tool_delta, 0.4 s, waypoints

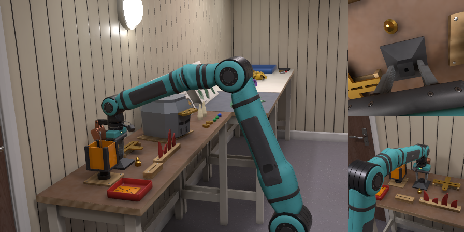R -269 596 1752, 0 100 0, -34 0 -94, 52. Camera 641, -1 24 97, 100 4 0

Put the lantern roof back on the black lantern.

R500500499500500500448
